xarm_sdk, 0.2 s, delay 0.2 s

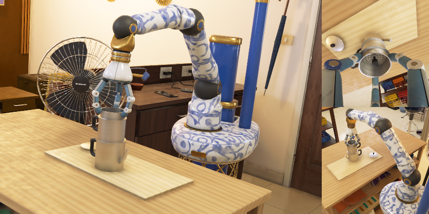R 616 -146 192, 12 -2 -99, 96 26 11, 70, tips 0 -44 146, 37 21 146, -37 21 146. Base. Camera 1831 441 512, -92 -33 -22, -35 93 10
arm.set_servo_cartesian([615.7, -146.1, 191.8, 173.6, 2.8, 104.8])
arm.set_gripper_position(419)
arm.move_thumb(0.0, -43.9, 146.4)
arm.move_index(36.8, 21.3, 146.4)
arm.move_middle(-37.1, 21.2, 146.5)
base.move(0.0, 0.0, 0.0)

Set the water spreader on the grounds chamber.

arm.set_servo_cartesian([616.0, -145.9, 192.1, 173.5, 2.8, 104.8])
arm.set_gripper_position(441)
arm.move_thumb(0.0, -45.9, 146.2)
arm.move_index(39.3, 22.7, 146.4)
arm.move_middle(-38.4, 22.0, 146.5)
